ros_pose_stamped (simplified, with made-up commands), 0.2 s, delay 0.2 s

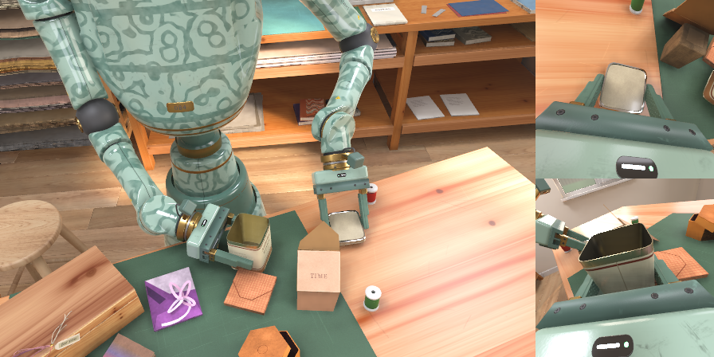R 431 141 39, 35 92 -17, 93 -36 -1, 76. L 380 337 22, 67 4 -74, 6 -100 -1, 71. Camera 1002 176 727, -75 0 -67, 6 100 -6
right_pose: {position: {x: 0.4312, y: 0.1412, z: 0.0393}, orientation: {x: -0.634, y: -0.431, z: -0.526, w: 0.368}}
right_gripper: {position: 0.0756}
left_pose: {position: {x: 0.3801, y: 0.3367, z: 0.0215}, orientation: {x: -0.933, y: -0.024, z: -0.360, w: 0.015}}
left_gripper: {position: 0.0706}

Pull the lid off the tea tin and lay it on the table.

right_pose: {position: {x: 0.4312, y: 0.1411, z: 0.0381}, orientation: {x: -0.632, y: -0.431, z: -0.528, w: 0.368}}
right_gripper: {position: 0.0655}
left_pose: {position: {x: 0.3802, y: 0.3371, z: 0.0148}, orientation: {x: -0.933, y: -0.024, z: -0.360, w: 0.015}}
left_gripper: {position: 0.0609}
